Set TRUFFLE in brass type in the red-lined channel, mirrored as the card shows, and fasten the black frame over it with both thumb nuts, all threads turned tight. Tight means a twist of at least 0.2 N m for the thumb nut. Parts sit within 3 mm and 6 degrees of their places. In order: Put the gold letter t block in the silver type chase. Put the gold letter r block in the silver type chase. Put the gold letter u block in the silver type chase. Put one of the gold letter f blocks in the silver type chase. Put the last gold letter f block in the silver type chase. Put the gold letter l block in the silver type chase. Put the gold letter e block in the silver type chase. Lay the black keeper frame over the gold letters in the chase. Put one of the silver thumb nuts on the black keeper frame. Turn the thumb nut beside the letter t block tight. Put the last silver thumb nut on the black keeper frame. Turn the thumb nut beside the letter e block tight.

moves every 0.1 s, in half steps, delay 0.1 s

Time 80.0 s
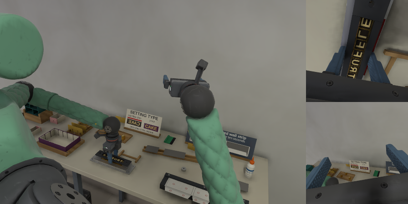C525 R530565441495507600600505505110e566669335 L457706500500600500541500591043e337621526

L499498498500500500508
hold
hold
L501494497
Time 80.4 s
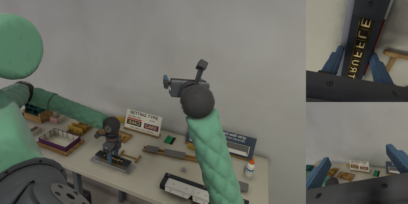C525 R530565441495507600600505505110e566669335 L457706500500600500541500591051e337621526

L501492497
L500488496
L500488496
L499488498
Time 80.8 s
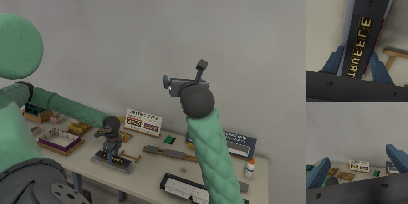C525 R530565441495507600600505505110e566669335 L457704500500600500541500591051e337621526

L499490498
L499492498
hold
L500496496500500500460
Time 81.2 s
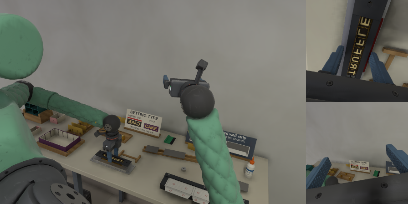C525 R530565441495507600600505505110e566669335 L457703500500600500541500591051e336621526

L500496496500500500460
L499498498500500500460
L499498498500500500490
L499496498502500499490
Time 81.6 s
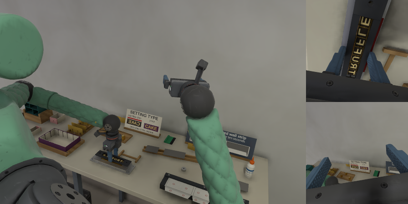C525 R530565441495507600600505505110e566669335 L457703500500600499541500591043e336621526

L499496498502500499490
L499494498
L498492496
L497492497
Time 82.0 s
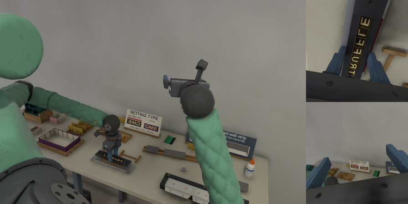C525 R530565441495507600600505505110e566669335 L457703500501600500541500591043e336621526

L496494500
L496496500
hold
L497498499
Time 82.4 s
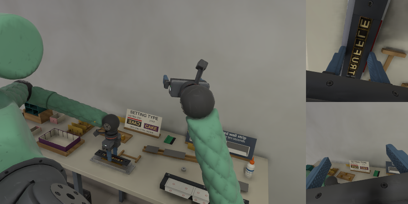C525 R530565441495507600600505505110e566669335 L456702501501600500541500591043e335620526

hold
L499496498
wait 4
L500498496497500499500
L500500496
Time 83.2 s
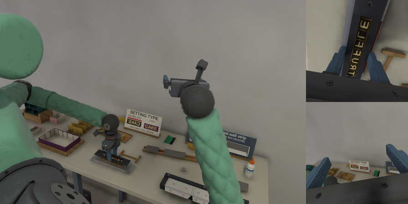C525 R530565441495507600600505505110e566669335 L456702501501600500541500591043e335620526

L499502498
hold
L499500498
L500500496
